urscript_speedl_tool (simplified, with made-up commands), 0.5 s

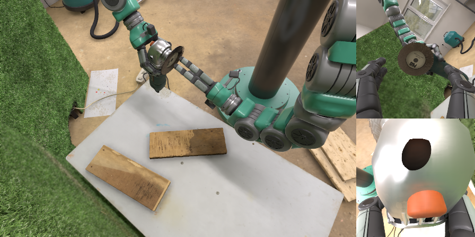R -79 508 501, 48 76 -44, -67 0 -74, 47, tips 0 -34 144, 12 29 146, -12 30 148. L 0 455 429, -74 -23 63, 18 84 52, 122, tips 0 70 146, 12 -69 147, -12 -69 147. Camera 856, -5 86 50, 100 6 0

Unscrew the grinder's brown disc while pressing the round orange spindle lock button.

right: speedl(in_tool([0.000, 0.000, 0.000, 0.00, 0.00, 0.00]), a=5)
right: rq_move(190)
right: set_thumb([0.000, 0.000, 0.000])
right: set_index([0.000, 0.000, 0.000])
right: set_middle([0.000, 0.000, 0.000])
left: speedl(in_tool([-0.002, 0.000, 0.077, 0.07, 0.02, 0.20]), a=5)
left: rq_move(38)
left: set_thumb([0.000, -0.021, 0.004])
left: set_index([0.000, 0.018, 0.004])
left: set_middle([0.000, 0.018, 0.004])
